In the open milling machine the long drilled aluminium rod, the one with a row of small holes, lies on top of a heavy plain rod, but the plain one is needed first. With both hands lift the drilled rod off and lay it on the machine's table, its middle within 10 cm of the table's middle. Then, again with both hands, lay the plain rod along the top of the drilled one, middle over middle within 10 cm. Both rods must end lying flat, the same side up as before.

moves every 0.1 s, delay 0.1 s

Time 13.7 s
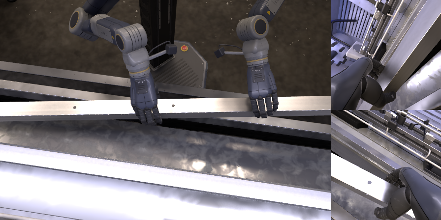C568 R490715337520598493503493400067t515506624i521588626m504588625r488588622l473590609e430709414 L574713338537587467514530594045t517482625i521422625m504423625r488423621l473425609e607666443

R451498502505499511500
R451499502504500510500e491493507
R451499502503500508500e503507507
R450499502e512517507
R450500502e515519507 Lt498458484i500522495
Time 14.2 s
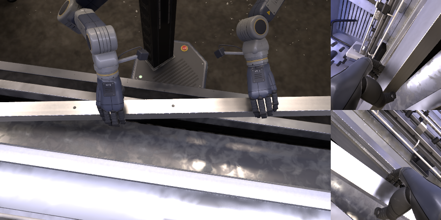C568 R461715336503600501505501400067t515506624i521588626m504588625r488588622l473590609e428709419 L574713338537587467514530594045t517482624i521422625m504423625r488423621l473425609e607666443

R450502502496500501500e519521508
R450504502492500501500e523524510
R452507503488500500500e528526511
R455508503484500500500e531525510
R456509503483500500500e531521507
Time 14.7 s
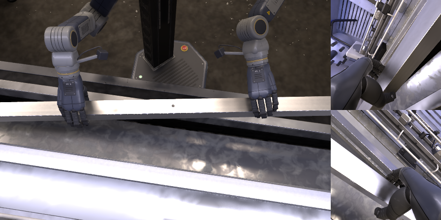C568 R434718335503599487505487401067t515506624i521588626m504588625r488588622l473590609e441723426 L574713338537587467513530594045t517482624i522422625m504423625r488423621l473425609e607666443

R457510502484499500500t500505500i500497500m500496500r500496500l500496500e526514501
R457508502486499500500t500506500m500495500r500495500e516507496
R460506502490500500500t500506500i500497500m500495500l499495500e506502492
R473503503495501500500t500505500i500496500m500495500r500495500l499495500e501499492
R486500503498500500500t500504500i500496500m500495500r500495500l499500500e500498493
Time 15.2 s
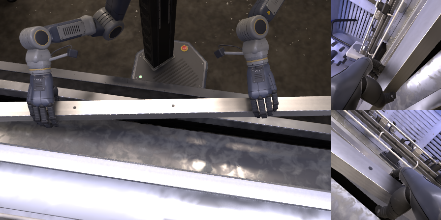C568 R411723334505593464506463407057t515511624i521585626m504583625r488584622l473586609e449726424 L574713338537587467513530594045t517482625i522422625m504423625r488423621l473425609e607666443

R494498503t500504500i500496500m500495500r500495500l500501500 Lt497458484
Rt500504500i500496500m500495500r500495500
Rt500504500i500495500m500495500r500495500
Rt500504500i500500499m500495500r500495500
Rt500504500i500501500m500495500r500495500
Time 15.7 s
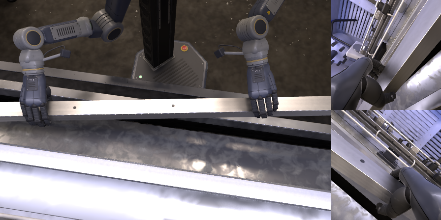C568 R409723334505593463506463407045t515517624i521579626m504575625r488576622l473587609e448726423 L574713338537587467513530594045t517482624i522422625m504423625r488423621l473425609e607666443

R500499503i500502500m500495500r500500499
Rt500503500m500500499r500501500
Rt500503500
Rt500503500m500501500
Rt500503500
Rt500503500
Lt496458484r501505500
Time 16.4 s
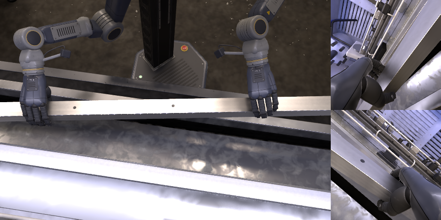C568 R409723334505593463506463407038t516524624i521581626m504574626r488577622l473587609e448726423 L574713338537587467513530594045t517482624i522422625m504423625r488423622l473425609e607666443

Rt500498500l500498500
Rt501513497i500492499m500495498r500497499l500497501
Rt502528490i500483497m500490497r500495499
Rt504539484i499478496m501487496r500494499l500496501
R500496503t503535485i499483497r500494499 L499493503
R500491503i499483497m501490497r500494499l500495501 L499492503
R500486502m500491497r500494499l500495501e500497491 L499488503
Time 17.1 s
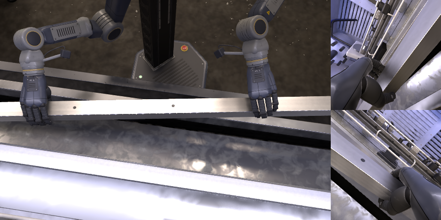C568 R409723334505593463506463407027t516530622i520574624m504569625r488574621l473585609e448726423 L574713338537587467513530594045t516482624i522422625m504423625r488423622l473425609e607665443

R499480501e499495487 L499484503
R499476500t503534485r501494499 L500483502499501500500
R500473500t503536485i500484497l500499500 L500485502
R500473499 L501486501
R500470499 L500486500499501499500
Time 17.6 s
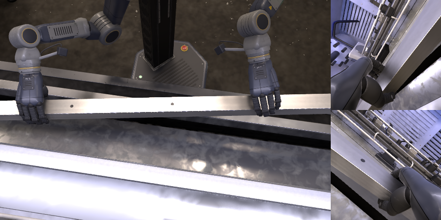C568 R409716333505593463506462408028t516528623i520573624m504568625r488572622l473583609e447723418 L573705337537587467513531594045t515482624i521422625m504422625r488422622l473425609e607662442

R499472495500500499500 L499480496
R497472489500500498500 L496472491500501498500e483486489
R495474485501500498500e485483483 L494465488499500497500e479482488
R494471483500500498500e484482481 L493462488499500497500e476482489
R495471485500500497500e485481482 L493462489500501497500e476485490
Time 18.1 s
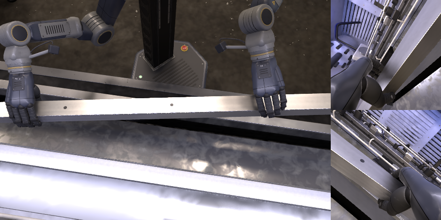C568 R407706325508593463506462408028t516528623i520573624m504568625r488572622l473584609e440715410 L571692331540585467513530594045t515482624i521422625m504422625r488422622l473425609e599654438

R496470487500501498500e488479485 L494462490499501497500e476485491
R496476490500501498500 L495468493499501497500e476489491
R496481491500500498500 L494472494499501496500e473491490
R495487492500500497500 L493477494499501496500e473492492
R495491492500500497500 L493482495499501497500
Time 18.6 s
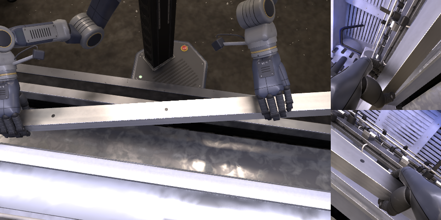C568 R405698316514592463504462407028t516528623i520573624m504568625r488572622l473584609e435707404 L567675323546583468514529595045t515482624i521422625m504422625r488422622l473425609e587647434

R496493495 L494487497499501497500
R498495499500501499500 L497493500
R500496502 L500498503499501499500
R501497504 L501501505
R501498505 L501501505
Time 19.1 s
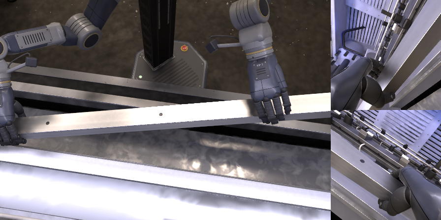C568 R403701312517591463503462407028t516528623i520573624m504568625r488572622l473584609e435706403 L564671320548581468514529595045t515482624i521422625m504422625r488422622l473425609e582646432

R500498505 L501501505
R500498504
R500498504 L501499505500501499500
R500496504 L501498505
hold
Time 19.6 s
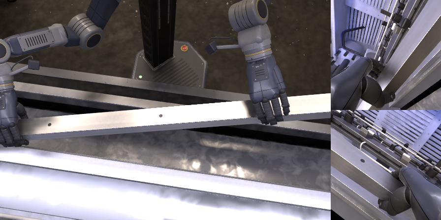C568 R403704312517591463503462408028t516528623i520573624m504568625r488572622l473584609e436708404 L564673320549581468515528595045t515482624i521422625m504422625r488422622l473425609e581647432

hold
R500499503500500500500t502528490i500488498m500494498r500496499l500498500
R500498504t501510497i500496499m500498499r500499500l500499500
Rt500499500i500501500m500501500r500501500l500501500
R500496504t500498500i500502500m500502500r500502500l500503500
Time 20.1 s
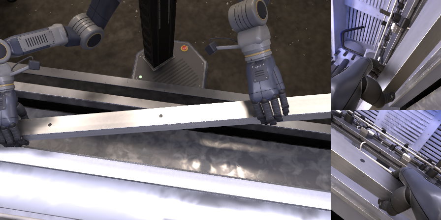C568 R403704312517591463503462408030t516526623i521573624m504569625r488572622l473583609e436708404 L564673320548581468515528595045t515482624i521422625m504423625r488422622l473425609e581647432

R500496505t500498500i500503500m500503500r500504500l500504500
R500496505t500498500i500504500m500504500r500504500l500505500
Rt499487501i500514501m500514500r500509500l500506499
R501497505t499482500i500516500m500517499r500513500l500506498
R505498504t499481500i500510500m500515499r500510500l500506497
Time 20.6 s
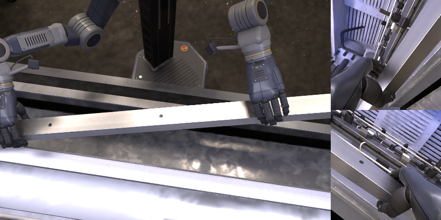C568 R402703313517591463503462408050t516516624i521583625m504580625r488580622l473591609e435707403 L565674320548582468514528595045t516482624i522422625m504423625r489422622l473425609e581647432

R511499503501500500500t500492500i500501500m500506500l500504499
R524495503505500500500t500499500m500500501
R536489504508499500500t500503500l499504498
R542485504512499501500m500498500l499501500
R544483504516498501500l500498501 L500493504
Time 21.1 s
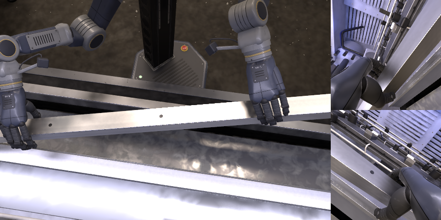C568 R415700314517594471503470405068t515505624i521588625m504589626r488588622l473595607e438707401 L565674320548582468515528595045t516482624i522422625m504423625r489422622l473425609e581647432

R544481504517498501500l500496502
R544482504517498501500l500495502 Lt499458484
R546484504513498501500e505482480
R549486504509499500500l500498501e509489484
R550488504
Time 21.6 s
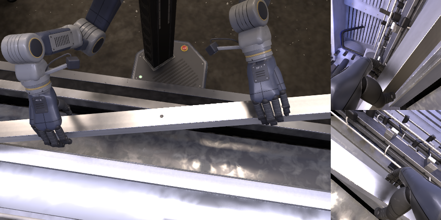C568 R440692315515599500507499400067t515506624i521588625m504588625r488588622l472591609e441699391 L565674320549582468515528595045t516482624i522422625m504423625r489422622l473425609e581647432

R550490504500500498500
R550491505498500494500
R549491506496500490500
R547491506494501487500
R545492505494502485500
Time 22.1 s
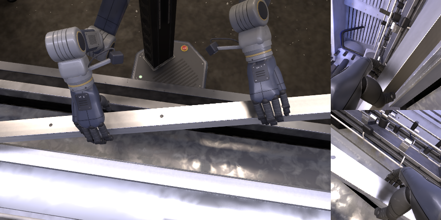C568 R468688317525597498506496400067t515506624i521588625m504588625r488588622l473590609e452704387 L565674320549582468515528595045t516482624i522422625m504423625r489423622l473425609e581647432

R543492505494502484500
R543493505494503484500e520517506
R544493506494503484500e520517507
R546492506494503485500t500506500i500496500m500496500r500496500l500497500e522516507
R545492505496503489500i500495500m500495500l500496500
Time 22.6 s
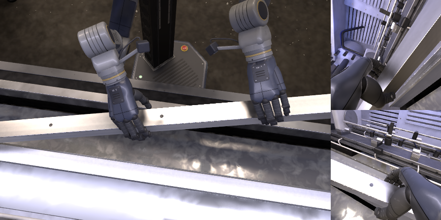C568 R494684317552584485497484401067t515506624i521588625m504588625r488588622l473590609e463713390 L565674320549581468515528595045t516482624i522422625m504423625r489423622l473425609e581647432

R540494505498501493500t500506500i500495500m500495500r500496500l500501500 Li499521496r499506499
R528496505499501496500t500505500i500495500m500495500r500495500
R515498505t500505500i500495500m500495500r500495500 Lt503458484i499521495r499506499
R506499504i500495500m500495500r500495500
Rt500504500i500495500m500495500r500495500
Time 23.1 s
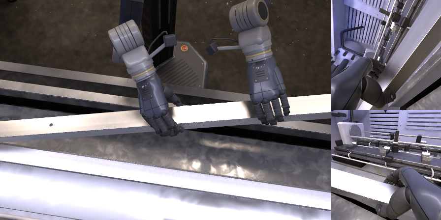C568 R510681318559578481493481402051t515514624i521580625m504579625r488580622l473591609e469714390 L565674320549581468515528595045t517483624i522423626m504423625r488424622l473425609e581647432

R499499503500500500500t500499500i500495500m500495500r500495500
Ri500495500m500499500r500498500
Rt501507500i500497500m500498500
R499500504t502525496i500490498m500495498r500497499
Rt504539489i500482496m500490497r500495499l500499500
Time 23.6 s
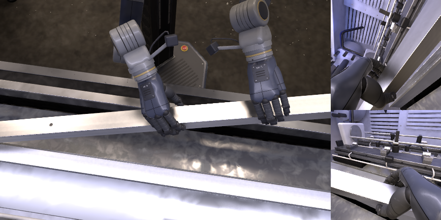C568 R510681318560578481493481402046t515515624i521576626m504577626r488578622l473591609e469714390 L565674320549581468515528595045t517483625i522423625m504424625r487424622l473425609e581647432

Rt504542486i500479494m501488496r500494499l500498501
Rt504542486i500477494m501486497l499497501
Lt500457484r501506499
Ri499477494r500493499 L499497504t499467491i499516497m500509498r501505499
R500498503m500486496 Lt499488498i500505499m500503499r500502500
R500496503 L499497504t500501500i500499500m500499500r499499500l500499500
R499494503 Lt500502500i500498500m500498500r499497500l500497500
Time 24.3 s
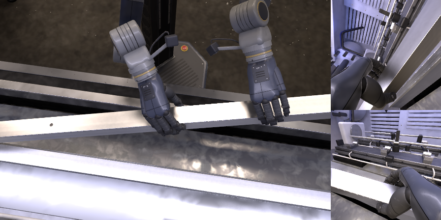C568 R511682318559579482494482402044t514517624i521575625m504576626r487577622l473589609e469714390 L565674320549581468516528595046t518485625i522423625m504424625r488424622l473425609e581648432

R498491504 Lt500501499i500496500m500496500r500495500l500496500
R498488504 L501503505t500501499i500495500m500495500r500495500l500495500
R498486504t507542485l500499500 Lt499505499i500493500m500493500r500493500l501495500
L501498505t498513500i500486500m500486500r500487500l500488500
R498490503 L501491505t497513500i499489500m500489500l500488499
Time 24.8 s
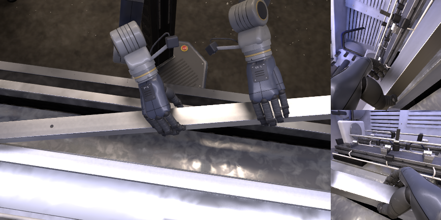C568 R511681318559579482494483402044t512516624i520575625m504576626r487577622l472587610e469714390 L565674320549581467516529594059t517491624i522416625m504417625r487417622l473419609e581647432

R498492501t506543485m501487496l500499500 L501481505500500502500t498507500i499494500
R498492499 L501472506500500503500t499500500r500498499l500496498
R499493491499502500500 L500468510500500503500
R499495481 L501468515500501503500e503484504
R500497471498503500500 L502476524500501504500
